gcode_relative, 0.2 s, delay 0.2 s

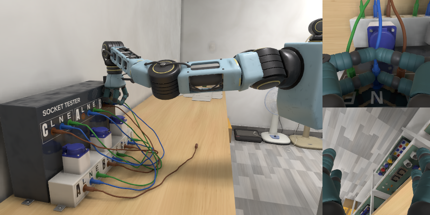R 344 -253 276, 0 0 -100, 0 100 0, 112, tips 19 -66 131, 19 66 131, -19 66 131, -19 -66 131. L 436 605 178, -1 -2 -100, -84 53 0, 0, tips 19 5 108, 19 -7 109, -19 -9 107, -19 9 107. Base. Camera -477 690 416, 93 -27 -26, -28 -96 0

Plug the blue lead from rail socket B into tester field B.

T1 G91 G1 X0.7 Y1.4 Z0.1
T2 G91 G1 X-1.4 Y-3.5 Z-0.6
M100 (base) 0.2 0.3 0.0
